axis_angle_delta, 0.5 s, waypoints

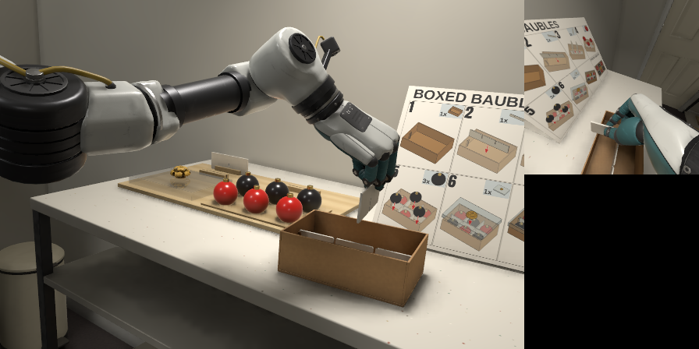R 484 -691 137, 46 6 -88, 11 -99 -1, 0, tips 15 42 125, 16 55 126, 6 44 66, -10 41 59, -22 41 54. Base. Camera -175 -967 315, 78 57 -25, 60 -80 5

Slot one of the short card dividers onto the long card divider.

position: -1.3 -2.2 -2.0; rotation: 0.02 0.05 -1.00 3.8; gripper: 0.0; thumb: 0.1 0.8 -0.2; index: 0.1 -0.8 -0.2; middle: 0.0 0.0 0.0; ring: -0.1 0.0 0.0; little: 0.1 -0.1 0.0
base: 0.0 0.0 0.0
